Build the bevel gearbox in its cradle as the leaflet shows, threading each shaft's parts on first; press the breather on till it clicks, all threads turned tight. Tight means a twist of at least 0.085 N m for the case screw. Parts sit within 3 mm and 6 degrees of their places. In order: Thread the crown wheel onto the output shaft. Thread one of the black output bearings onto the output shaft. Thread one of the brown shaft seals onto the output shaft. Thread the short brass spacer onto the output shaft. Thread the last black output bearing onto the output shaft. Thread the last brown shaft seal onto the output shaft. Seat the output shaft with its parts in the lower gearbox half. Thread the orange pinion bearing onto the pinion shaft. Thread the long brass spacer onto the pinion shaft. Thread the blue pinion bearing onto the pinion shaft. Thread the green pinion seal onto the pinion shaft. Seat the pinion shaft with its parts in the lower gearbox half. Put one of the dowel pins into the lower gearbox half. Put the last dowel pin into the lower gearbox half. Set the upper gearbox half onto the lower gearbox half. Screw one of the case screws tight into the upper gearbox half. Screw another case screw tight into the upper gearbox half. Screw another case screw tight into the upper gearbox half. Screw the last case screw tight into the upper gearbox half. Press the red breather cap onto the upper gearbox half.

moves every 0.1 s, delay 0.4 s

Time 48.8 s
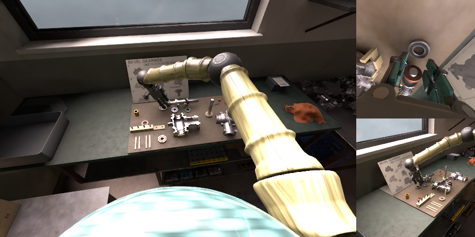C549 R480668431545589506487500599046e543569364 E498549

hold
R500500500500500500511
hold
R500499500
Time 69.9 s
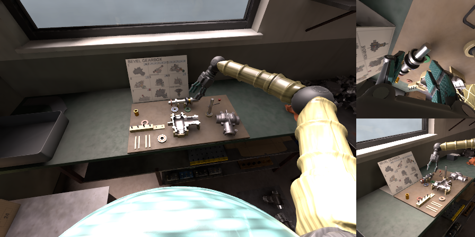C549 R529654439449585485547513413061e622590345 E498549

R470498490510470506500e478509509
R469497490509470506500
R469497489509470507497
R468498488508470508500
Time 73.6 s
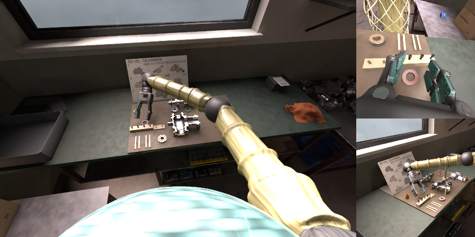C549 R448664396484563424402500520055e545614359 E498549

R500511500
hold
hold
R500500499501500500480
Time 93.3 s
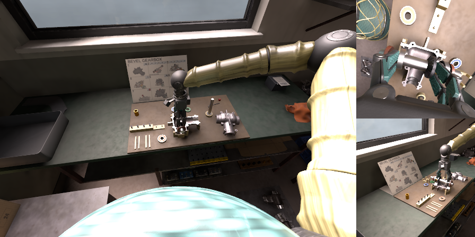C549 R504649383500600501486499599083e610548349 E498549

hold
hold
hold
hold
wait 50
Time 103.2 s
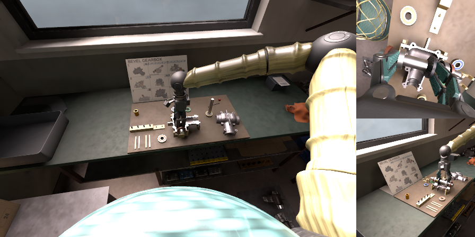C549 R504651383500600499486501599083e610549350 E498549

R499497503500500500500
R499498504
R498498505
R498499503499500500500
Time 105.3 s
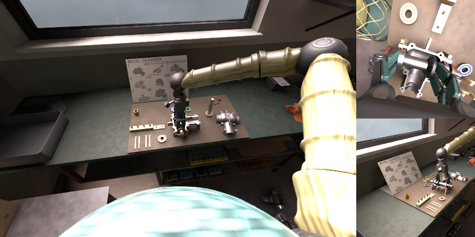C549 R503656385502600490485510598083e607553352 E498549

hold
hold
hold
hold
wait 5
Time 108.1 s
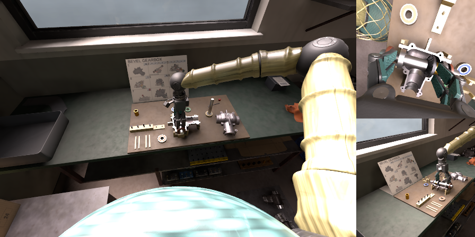C549 R503655385502600491485509598091e607553352 E498549

R502487487500527497500
R504494483500530497484e506491495
R505498480500532497500
R505499479500532497485
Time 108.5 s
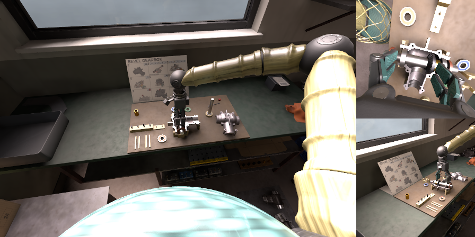C549 R503651384501600492495508600088e608550351 E498549

R504498479500531497500
R503499479500531497485
R502501480500532497500
R502502481500532497495e501493497
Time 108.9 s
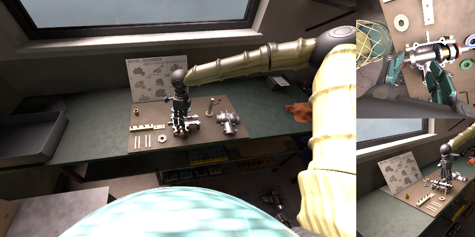C549 R505648377501600492539507592062e610545349 E498549

R501503482500532497500e501495498
R500503483500531497500
R500503486500525498500
R500503490500517498500
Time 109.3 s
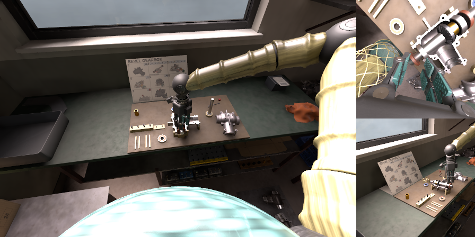C549 R507647368501600492578504562036e612540347 E498549

R500501496499509499500
R500500499
hold
hold
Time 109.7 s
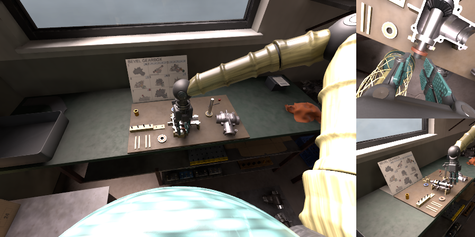C549 R507649360501600492597501522034e611537346 E498549

R500507500
R500515500
R499520503
R499520506
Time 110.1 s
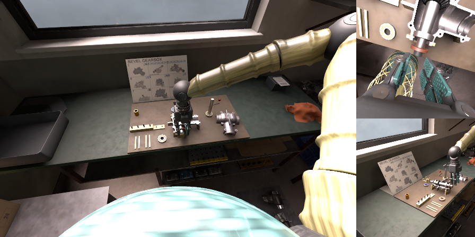C549 R507649359501600491599500514034e611537346 E498549

R498513508501500500500
R498504507
R499500505
hold
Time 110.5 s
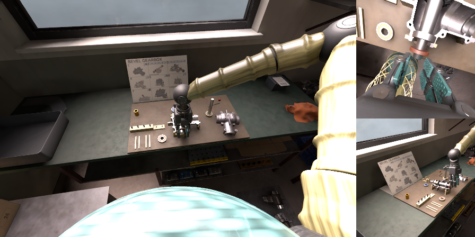C549 R507655360501600490599500515034e610540348 E498549

hold
R500499500500500500481
hold
hold
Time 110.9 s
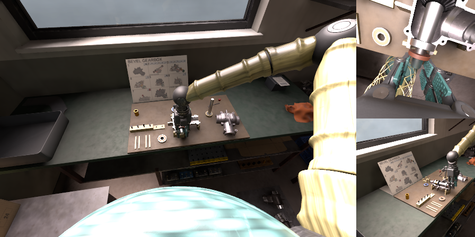C549 R507659363501600491599500515034e608542349 E498549

hold
R499500499
R500500497
R500500496
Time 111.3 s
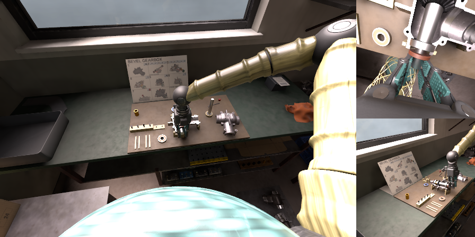C549 R507658363501600491599500515023e608542349 E498549

R500497496498500499500
R500494499496500499500
R499495502
R499497504
R501500504501498500500
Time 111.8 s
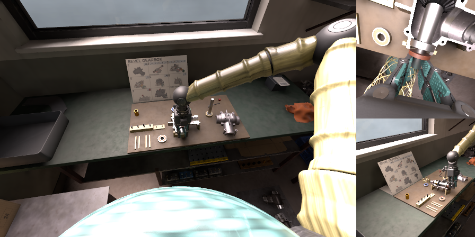C549 R507658363501600491599500515024e608541349 E498549

R502502503502497500500
R497502502503501500500
R492501501502505500500
R497500502502501501500
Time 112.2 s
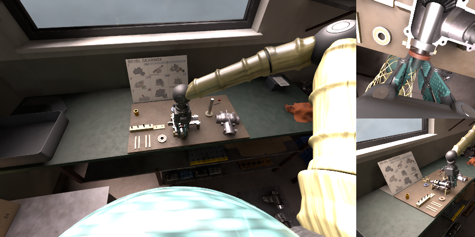C549 R507658364502599488599500515024e608542349 E498549

R504500503502496501500
R502500503502498501500
R496500502501503500500
R496499502501502500500
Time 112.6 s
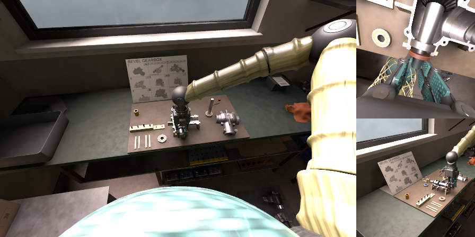C549 R506659363502600490599500513024e607542350 E498549

R501499502501499500500
R503505501506498501500e502502499
R501512499510500501500
R499508499507501501500
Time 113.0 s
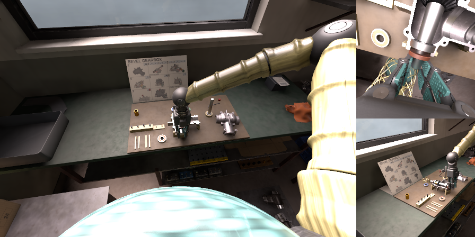C549 R506660363501600492599500513024e607542350 E498549

hold
hold
R500501500501500501510
R500501500501500500508
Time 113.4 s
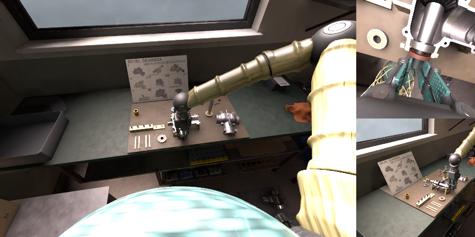C549 R507663363500600501599500514024e607542350 E498549

hold
hold
R500500500
R500500501
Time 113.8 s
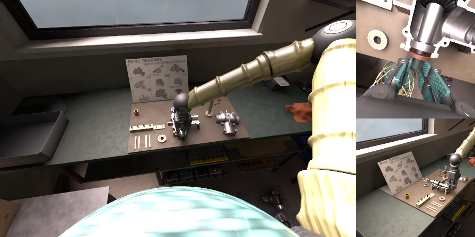C549 R507664363499600502599500514029e607542349 E498549

R500499502
R499498503
R499497505
R499497505
R499498504
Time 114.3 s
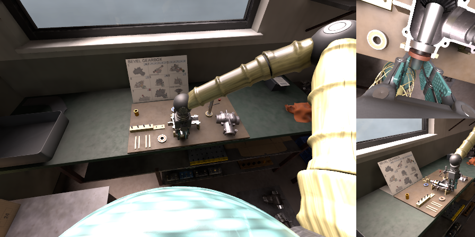C549 R507664363500600502599500515032e607542350 E498549

hold
hold
R500491501
R500482499
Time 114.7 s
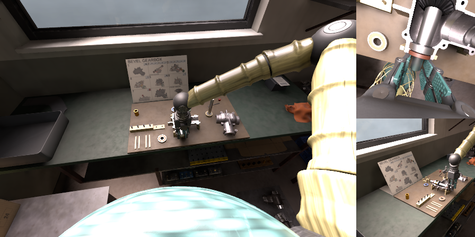C549 R506663364500600501599500514032e607542350 E498549

R499471499
R499466502500500500500
R497474520
R494488540499500500500
R491499554
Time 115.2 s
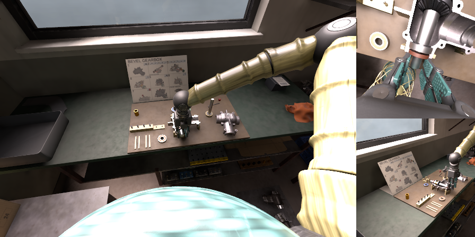C549 R507660364500600502599500514032e608540348 E498549

R491504556e485516512
R493505546500500500500
R495504533500500500500
R498502517
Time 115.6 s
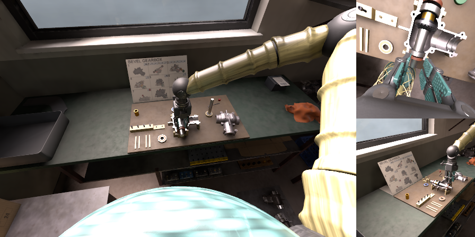C549 R505649373500600501599500514032e608535347 E498549

hold
R499500500
hold
R498500499501499500500
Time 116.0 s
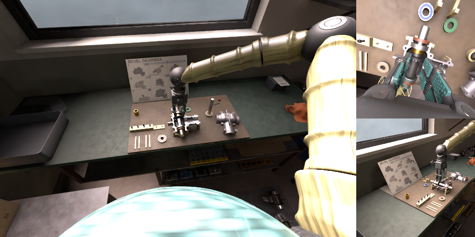C549 R502650393500600500599500514032e602541351 E498549

R493499492506498502500
R487497484513497504512
R481496476520495505500
R475496471524494506521e482464494
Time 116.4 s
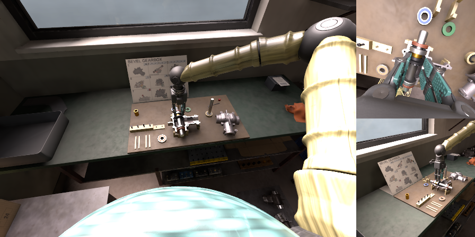C549 R502651394500600500599500515032e601541352 E498549

R475499471524494506500e470462496
R478503472522494505500e475484502
R480509474520495505511e483512510
R480520475518496504500
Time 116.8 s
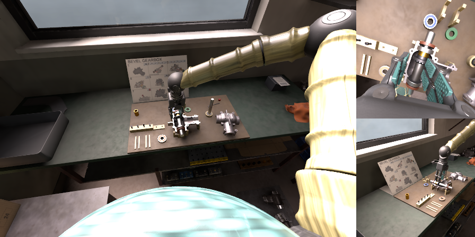C549 R497650388495598519598501520044e601535350 E498549

R478529475516496503500
R479530480510498502500
R485524486
R493514493
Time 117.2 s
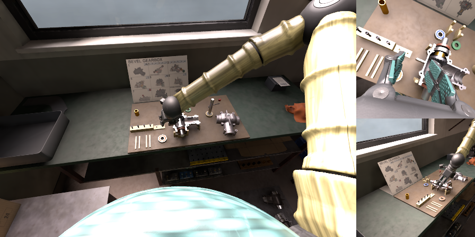C549 R487651376484585550596501528066e591529351 E498549

hold
hold
hold
R499505499
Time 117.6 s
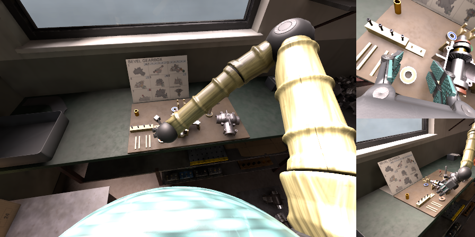C549 R479663367480577561595500532067e580544359 E498549

R498511499
R498516500
R499517500
R500513499
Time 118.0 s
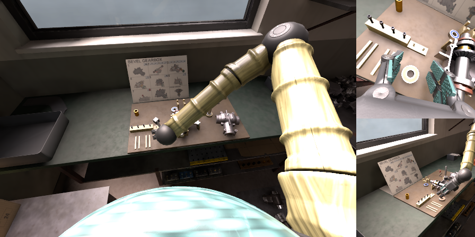C549 R478664367480577561595500532067e579546359 E498549

R500508500
hold
hold
R500500499500500500472
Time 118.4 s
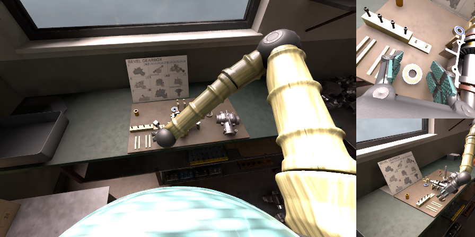C549 R477671367480577561595500532067e578552361 E498549

hold
hold
hold
hold
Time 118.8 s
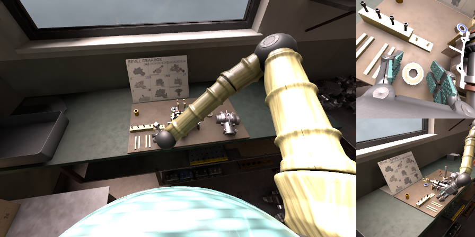C549 R477673367480577561595500531067e577553361 E498549

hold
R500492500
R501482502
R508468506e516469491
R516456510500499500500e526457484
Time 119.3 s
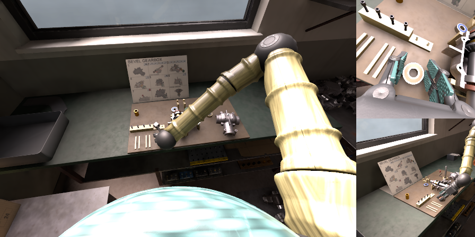C549 R477673367480577561595500531050e577554361 E498549

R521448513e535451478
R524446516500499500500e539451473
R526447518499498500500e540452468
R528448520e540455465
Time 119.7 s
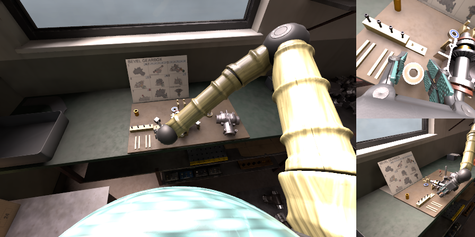C549 R480663368480576561595500532050e581546359 E498549

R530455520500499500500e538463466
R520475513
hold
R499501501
